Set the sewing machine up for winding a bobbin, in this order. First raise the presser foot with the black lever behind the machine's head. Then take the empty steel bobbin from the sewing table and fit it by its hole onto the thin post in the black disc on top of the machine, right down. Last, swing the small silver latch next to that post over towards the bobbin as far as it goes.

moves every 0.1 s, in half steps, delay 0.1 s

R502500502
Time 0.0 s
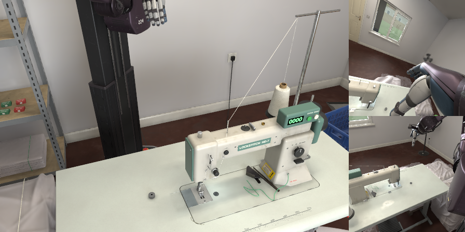C535 R487571487522595475490477403080t513490603i518589604m503590605r489590602l476588586e419508507

R500502502
R500508502e498508498
R501514504e498518500
R503524504e498526500
R502530502e498534500
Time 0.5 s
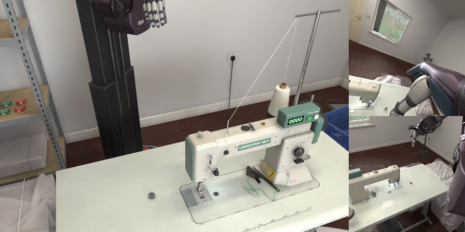C535 R487573487522595476490477403080t513490603i518589604m503590605r489590602l476588586e419511507

R502538502e498540498
R502546502e500544498
R500554502e503548495
R500554502e503548495
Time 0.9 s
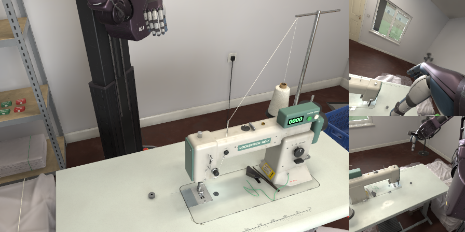C535 R487582487522595476490477403080t513490603i518589604m503590605r489590602l476588586e420520507

R501550504e501546496
R503542504e498544500
R502542502e498546500
R502544502e498548498
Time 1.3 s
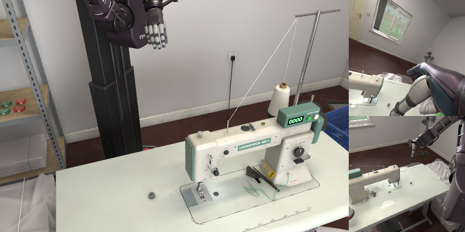C535 R487592487522595476490477403080t513490603i518589604m503590605r489590602l476588586e420529507

R500546502e498548498
R500546502e500546498
R500544502e500546498
R502542502e498544500
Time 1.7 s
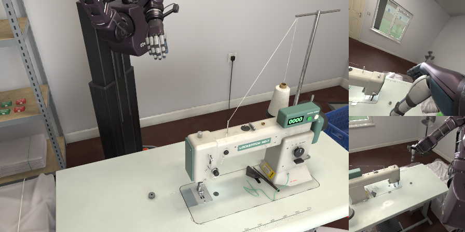C535 R487601487522595476490477403080t513490603i518589604m503590605r489590602l476588586e420538507

R503544504e498546500
R501544504e498548500
R500546502e498548498
R500544502e498546498
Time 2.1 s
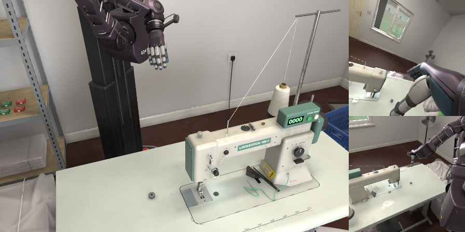C535 R487610487522595476490477403080t513490603i518589604m503590605r489590602l476588586e420547507

R502542502e498546498
R502544502e500546498
R502544502e500546500
R500546502e500546498
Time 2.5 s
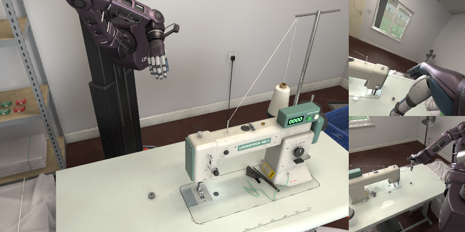C535 R487619487522595476490477403080t513490603i518589604m503590605r489590602l476588586e420556507

R500542502e498544500
R500540502e498544500
R502542502e498544500
R502544502e500546498
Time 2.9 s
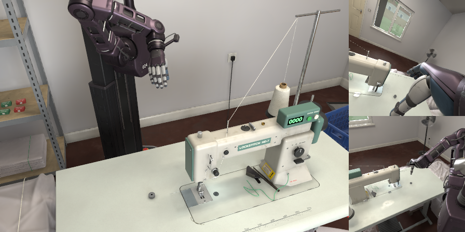C535 R487628487522595476490477403080t513490603i518589604m503590605r489590602l476588586e420565507

R500544502e500546498
R500542502e498544498
R501542504e500544500
R503544504e500544500
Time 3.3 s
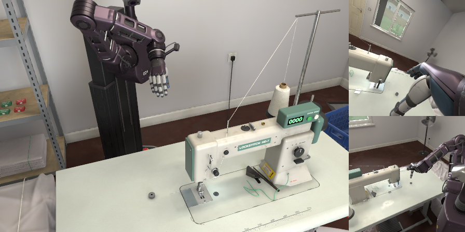C535 R487637487522595476490477403080t513490603i518589604m503590605r489590602l476588586e420574507

R502544502e500546498
R500544502e498546498
R500542502e498544498
R500540502e498544500
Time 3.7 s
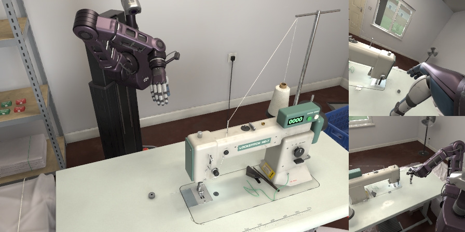C535 R487646487522595476490477403080t513490603i518589604m503590605r489590602l476588586e420583507

R502534502e494544503
R502528502e492542503
R500520502e494530501
R500512502e498514498
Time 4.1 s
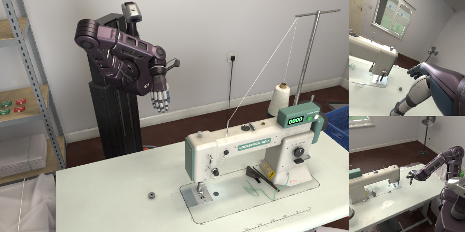C535 R487652487522595476490477403080t513490603i518589604m503590605r489590602l476588586e419590507

hold
hold
hold
hold
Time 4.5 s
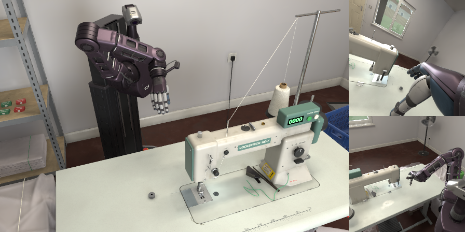C535 R487653487522595476490477403080t513490603i518589604m503590605r489590602l476588586e419591507

Ri499500500m500489500r500496501
Ri497500500m500467492r500476499l501487505
Ri496500500m501452473r501449481l504461502
Ri496500500m502459461r502449459l506446482
Rm502478465r503469456l505459462
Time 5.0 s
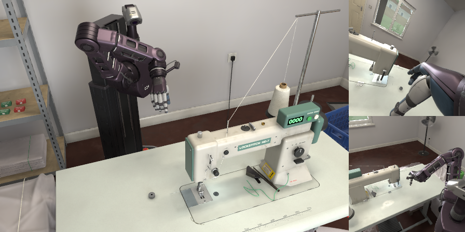C535 R487653487522595476490477403063t513490603i514589604m504543582r490542586l479551588e419591507

Rm501494481l503482463
Rm500499493r500500489
Rm500500498r500501497l501500495
R502502502498498502500t500509501i500490501r500500498l500500498
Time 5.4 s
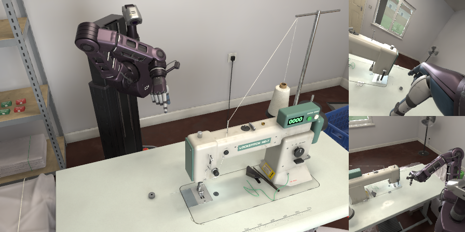C535 R487653487522595476490477403060t513490603i513588604m505537563r492534557l482533552e419591507

R508504499493490505500t500511501i500488501l500500498
R516506496488480512500t500515501i500487501
R523508493482470517500t500512500i500489500
R527512490477462521500t500512500i500489500
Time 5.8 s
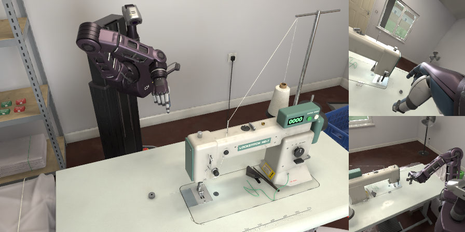C535 R490655485518594471504470405038t513504605i513573606m505537563r492534555l482533550e422591507

R531514490473456524500i500492500
R533516487471454526500t500502500i500499500
R535516489471454526500t500503500i500499500
R533516489471452526500t501512498i501485497m500500499r500500499e508526467
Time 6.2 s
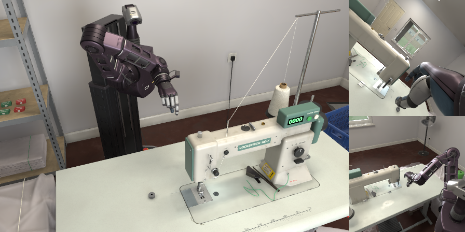C535 R496658482512590458539456419028t513511605i513567606m505537563r492534555l482533550e426592504

R531514488471452526500t500501500i500498500m500500499r500501500e499532462
R530516486471452526500t499500500m500500501r500500501e496536456
R531516488471452526500t499496501m500500501r500500501e494540456
R531516490471454526500e488544455
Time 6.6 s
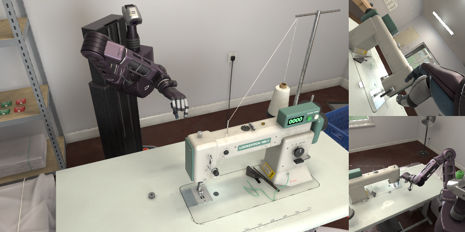C535 R502660479512582445571454447024t512514604i513564606m505537563r492534556l482533550e426598496

R529516488471452526500e482548458
R524518487471452526500e479540467
R520520487471452524500
R516520488471454526500e472536476
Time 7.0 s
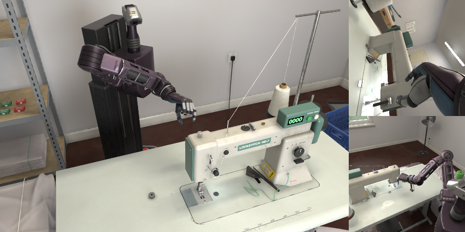C535 R507664476518573434591462483024t512514605i513565606m505537563r492534556l482533550e423606490

R512522486471454526500e466544472
R507532479471452526500e457564466
R497556464471452526500e450590456
R484578454473454526500e442606460
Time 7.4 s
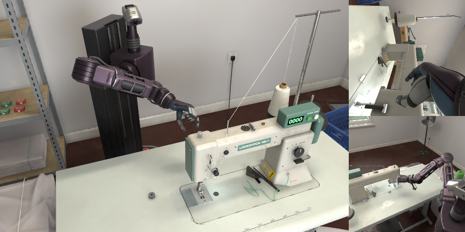C535 R509671471528563428596480520024t512514605i513565606m505537563r492534556l482533550e415618483

R469586452475458524500e440598474
R467574462478466519500e448572489
R472554474484476514500e465546497
R482536484489484510500e476528499
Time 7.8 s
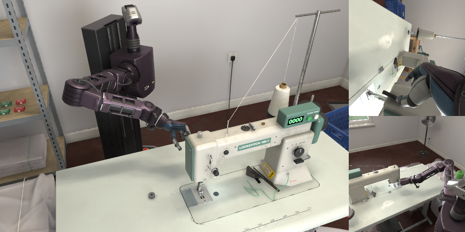C535 R503686462538557427589498545024t512514605i513565606m505537563r492534556l482533550e405634480

R491518493e490510501
Re498502500
hold
hold
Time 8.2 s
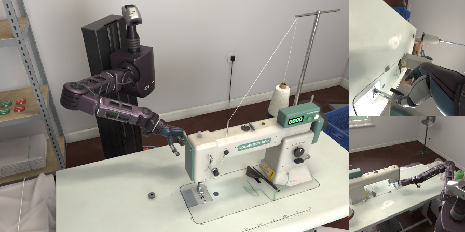C535 R502688461540556427588500548024t512514605i513565606m505537563r492534556l482533550e404635480

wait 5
R502498502
hold
hold
hold
R507506493t500506500i500494500
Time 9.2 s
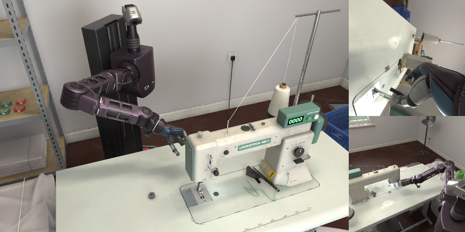C535 R502688461539556427588500547024t512514605i513565606m505537563r492534556l482533550e404635480

R516514482
R522522471t500506500i500494500
R524524466t500505500i500493500
R520522471t500505500i500494500
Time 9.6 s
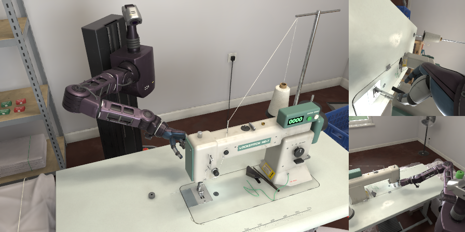C535 R505691457539556427588500547016t513519605i513559606m505537563r492534556l482533550e408640477

R517518475t500505500i500493500
R513514480t500505500i500493500
R510512484t500505500i500493500
R507508493t500505500i501493500
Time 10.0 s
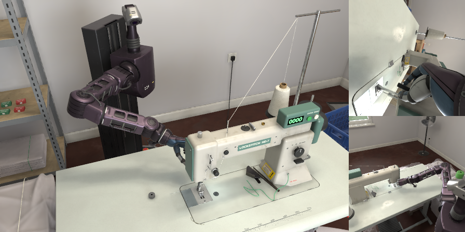C535 R508695452539556427588500547006t513525605i513551606m505537563r492534556l482533550e411642476

Rt500506499i501493499
Rt500505500i501494499
Rt499505500i500497499
Rt500504500
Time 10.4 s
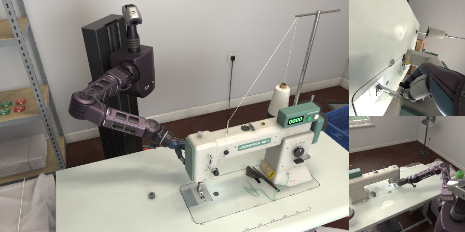C535 R509696451539556427588500547000t513531605i514546606m505537563r492534556l482533550e411643476

Rt500505498i501492497
Rt501514494i503481493m500500498r500500498l500500499
R499498504t503522489i506473487m500500497l501500498
R497496508t503525487i506470483r500500497
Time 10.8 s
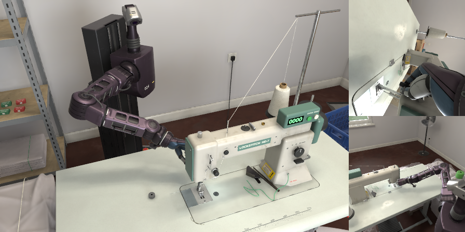C535 R509696451539556427588500547000t513534604i515545606m505537561r492534554l482533549e411643476

R494494517t504526486i506469481m500500497l501501498
R491490525i507471483m500500497r500500498l501500498
R490484530i506472483r500500498
R488478532m500500497r500500498l500500498
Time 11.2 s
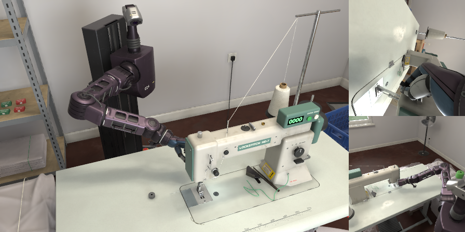C535 R508694454539556427588500547000t513535603i514543605m505537558r492534552l483533547e409642476

R490472530
R490470528m500500497r500500498l500500498
R491468523
R493470519
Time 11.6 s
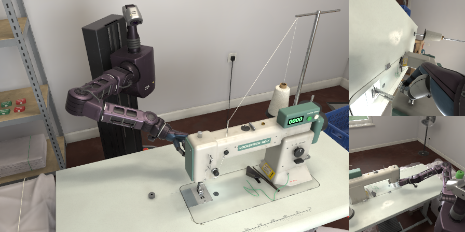C535 R507690457539556427588500547000t515535603i514543605m505537555r492533550l482533545e408638477

R494472515t502525487m500501498r500501498l500501499
R496476513
R495480511
R495484511
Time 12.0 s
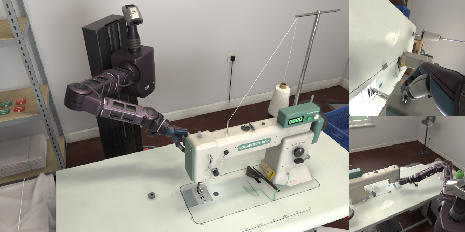C535 R507686458539556427588500547000t516535603i514542605m505538553r492534548l482534544e408634479

R495486509
Rt500524487i506473484r499501499l500501499
hold
R497492508
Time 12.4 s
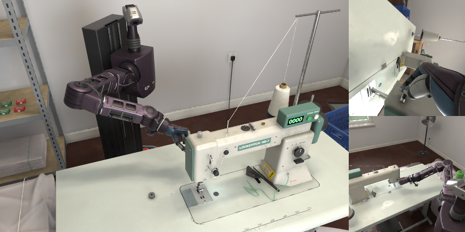C535 R506685458539556427588500547000t516536603i514542605m505538553r491535548l482535543e408633479

hold
hold
R497488508
R497484508t499523487r500501499
hold
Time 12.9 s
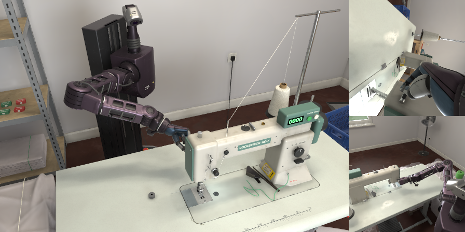C535 R507685458539557427588500547000t516536603i514542605m505538553r491535547l482535543e408633479

hold
R496488513t498518492i505478489
R493490519t499506498i501492497
R489490534504500499500t500499500i500501500
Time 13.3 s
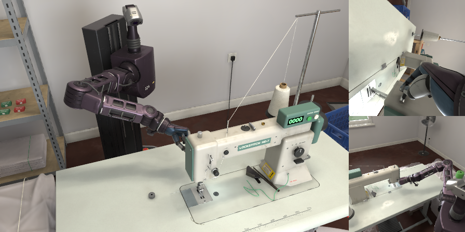C535 R506685459539556427588500547000t516535604i514544605m505538553r491536547l482535543e407633479

R482490545510504501500t500497500i500502500
R468492547518510501500t500496499i500503499
R451498539525516503500t498483500i499516498m500499504r500500503l500499503
R428506522535522505500t497473501i499528499m500499503r500499503
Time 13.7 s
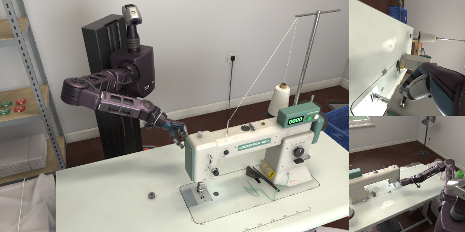C535 R500684467534565432591496541001t516529603i514549605m505537553r491536547l482535543e403629482

R412512504543528506500t497477501i499524500m500499506r500498506l501498505
R412518480547530506500m500500505r500499503l500500503
R424526458549530507500m500500505l500500503
R446534431549532507500m500500504r500500502l500500501
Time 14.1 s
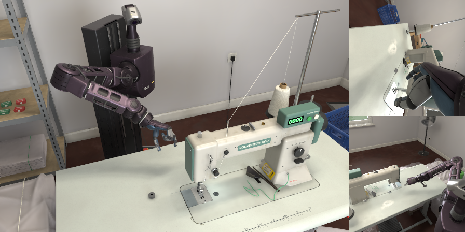C535 R483689465520584450597490521035t513507604i513573605m505537560r491534552l482534548e397618491

R463540408547532508500l500500501
R476544396547530506500l500500501
R480544396545530506500r500500502
R483542405541526504500l501500501
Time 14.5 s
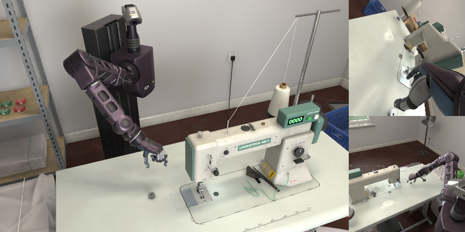C535 R476698446508597478600491495036t513506604i513573605m505536562r491534554l481534549e419608488

R485538419535522505500
R486528441527518504500
R489518461518512501500l500499501
R493508481508506501500
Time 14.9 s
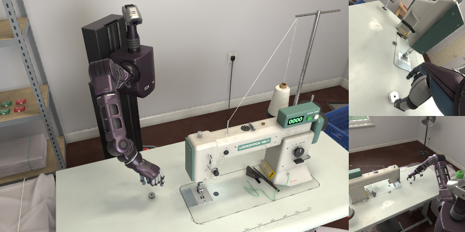C535 R473704433503600498598496482036t513506604i513573605m505536562r491534555l482533550e435616482

hold
hold
hold
hold
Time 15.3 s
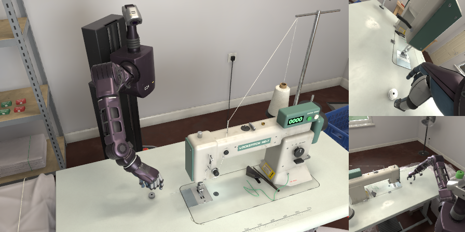C535 R472704432503600499598497481036t513506604i513573605m505536562r491534555l482533550e435617482

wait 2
R498518502t500505500i500494500
R496536503
R496544501i500494500
R498540500t500504500i500495500
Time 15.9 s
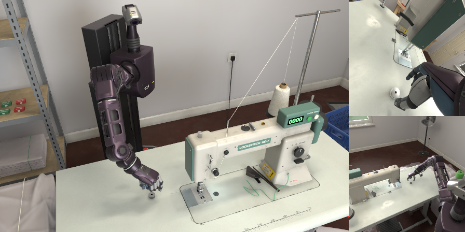C535 R472709432503600499598497481029t513510604i513568605m505536562r491534555l482533550e434620480

R498532502t500504500i500495500
R498526502500502500500i500495500
R500514502t500504500i500496500
Rt500504500i500496500
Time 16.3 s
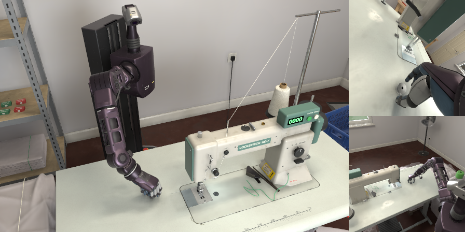C535 R472716432503600499598497480023t513514604i513562605m505536562r491534555l482532550e433624478

R500500502t499504500i500496500
Rt500504500i500496500
Rt500505500i500496500
Ri500496500
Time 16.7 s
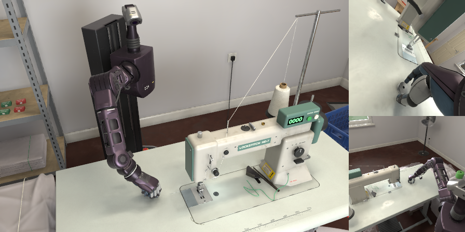C535 R472716432503600499598497480018t513517605i513558605m505536562r491534555l482532550e433624478

Rt500505500i500496500
Rt500505500i500496500
Rt499505500i500496500
Rt500503499i500498499
Rt500507498i501494498m500500499r500500499l501500499
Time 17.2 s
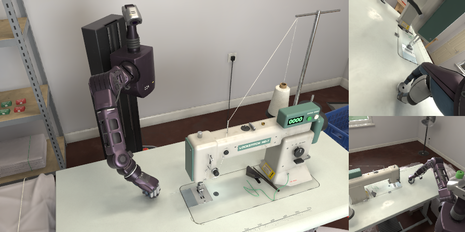C535 R472716432503600499598497480012t513520605i513554606m505536562r491534555l482532550e433624478

R500492502497502496500t501511497i502490497m500500497r500500497l501500498
R500472502497504490500t501513497i502489497
R501446510494508485500t501508498i501492498m500500497l501500498
R507422521491514479500t500505499i500496499m500500497r500500498l501500498
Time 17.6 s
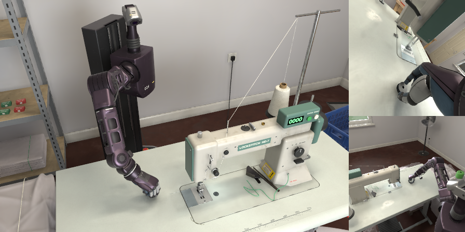C535 R472713432507600498597493478010t513522604i513553605m505537560r492534553l482533549e428621479

R513406537489516475500r500500498
R519396552488518473500i500495499m500500497r500500498l500500498
R520398556490516475500t500507499i501493498r500501498
R519410552491514477500t500508499i501492498m500500498
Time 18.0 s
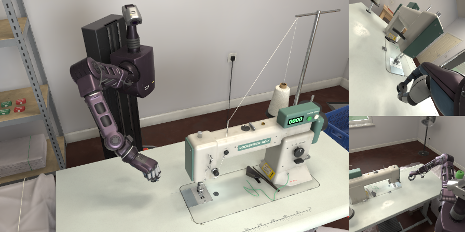C535 R475694440523597488591474468011t513521604i513554605m506537557r492534551l483533546e410612489

R518420546491514479500t501509498i502491497m500500498r500501498l500501498
R520430542493512481500t501511497i502490497r500501498
R521436537494510483500t501512497i502489497m500501498
R523440537494510483500r500501498l500501499
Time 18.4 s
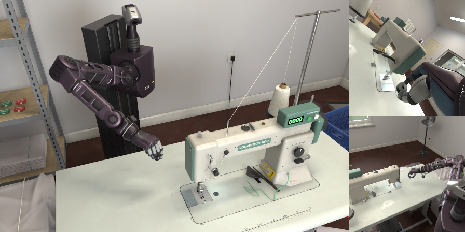C535 R479678448535592480583460462010t513522604i513553605m506537554r492535549l482533544e389622494

R527440535494510483500t501511497i501490497l500501499
R542432539491514477500t501509498i501491497
R562418542488518473500t501505499i500494498l500501499
R582412535494520483500i501495499m500500501r500500501l500500501
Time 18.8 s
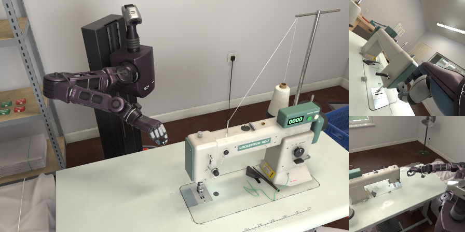C535 R486665455545585472573447458011t513522604i513553605m506538553r492536547l482535543e384638490

R595420527504520497500t501507498i501493498
R585448517511516509500t500509498i501492498l500500501
R566468507512512511500t500510498i501490497m500500499l500500499
R553478505509508509500i502489497r500500499e612542464
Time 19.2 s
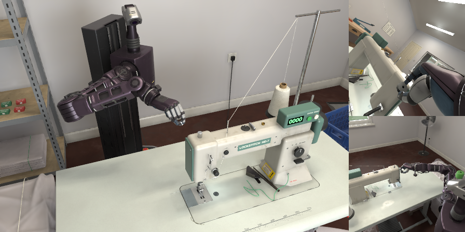C535 R503651460543585469567447448011t513522604i513554605m506538554r492536548l482535544e410655475

R551480505507508509500t501511497
R553480505507508509500t501507498i501492498
R565484501510508511500t500504499i500496499m500500501e570454494
R572482498510508511500m500500502r500500501l501500501e555420501
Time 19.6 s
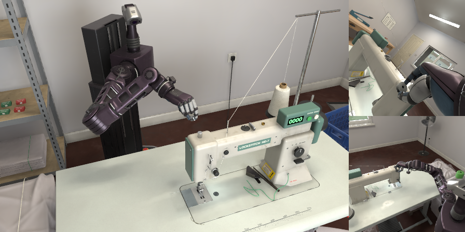C535 R513647460536589472567455441011t513522604i513553605m506538553r492536547l481535543e428653472

R576480498510510511500t501506499i501494498e564418507
R588476494512512511500t501508499i501493498e581426515
R610476495516512514500t501509498i501491497m500500499e613424529
R624476495516514516500t501511497i502491497r499500499l500500499e626414549
